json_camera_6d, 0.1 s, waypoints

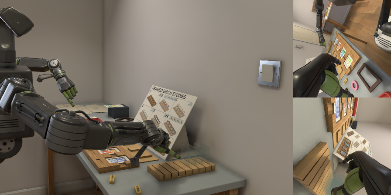R 89 206 1117, 72 51 47, -45 -17 88, 53, tips 15 1 125, 15 93 126, 6 44 74, -10 41 66, -21 39 59. L -397 26 1560, 38 87 31, -35 -17 92, 64, tips 15 7 124, 15 -100 125, 6 -44 75, -10 -40 66, -22 -39 59. Base. Camera 461, 3 -99 -16
{"right": {"position": [0.089, 0.206, 1.117], "rotation": [-0.524, 0.845, -0.108, -0.452, -0.168, 0.876], "gripper": 0.053, "thumb": [0.015, 0.001, 0.125], "index": [0.015, 0.093, 0.126], "middle": [0.006, 0.044, 0.074], "ring": [-0.010, 0.041, 0.066], "little": [-0.021, 0.039, 0.059]}, "left": {"position": [-0.397, 0.026, 1.560], "rotation": [-0.855, 0.459, -0.242, -0.353, -0.170, 0.920], "gripper": 0.064, "thumb": [0.015, 0.007, 0.124], "index": [0.015, -0.100, 0.125], "middle": [0.006, -0.044, 0.075], "ring": [-0.010, -0.040, 0.066], "little": [-0.022, -0.039, 0.059]}, "base": [0.000, 0.000, 0.000]}

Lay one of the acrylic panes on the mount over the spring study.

{"right": {"position": [0.123, 0.218, 1.123], "rotation": [-0.479, 0.873, -0.087, -0.454, -0.162, 0.876], "gripper": 0.053, "thumb": [0.015, 0.000, 0.125], "index": [0.015, 0.093, 0.126], "middle": [0.006, 0.044, 0.074], "ring": [-0.010, 0.041, 0.066], "little": [-0.021, 0.039, 0.059]}, "left": {"position": [-0.396, 0.026, 1.561], "rotation": [-0.855, 0.459, -0.243, -0.353, -0.170, 0.920], "gripper": 0.063, "thumb": [0.015, 0.007, 0.124], "index": [0.015, -0.100, 0.125], "middle": [0.006, -0.044, 0.075], "ring": [-0.010, -0.040, 0.067], "little": [-0.021, -0.039, 0.059]}, "base": [-0.001, 0.000, 0.000]}
